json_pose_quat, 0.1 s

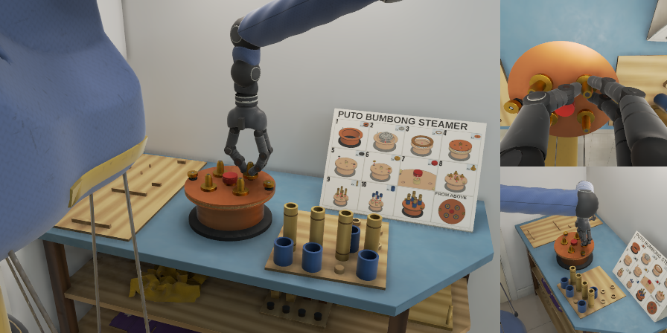R 728 -75 148, -1 -4 -100, 9 -100 4, 7, tips 0 -14 175, 15 16 177, -15 16 177. Base. Camera -397 -613 696, 83 39 -40, 43 -90 0
{"arm": {"position": [0.728, -0.075, 0.148], "rotation": [0.018, 0.999, 0.045, -0.005], "gripper": 0.007, "thumb": [0.000, -0.014, 0.175], "index": [0.015, 0.016, 0.177], "middle": [-0.015, 0.016, 0.177]}, "base": [0.000, 0.000, 0.000]}

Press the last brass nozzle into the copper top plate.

{"arm": {"position": [0.727, -0.076, 0.142], "gripper": 0.000, "thumb": [0.000, 0.011, 0.162], "index": [0.015, 0.000, 0.170], "middle": [-0.015, -0.001, 0.170]}}
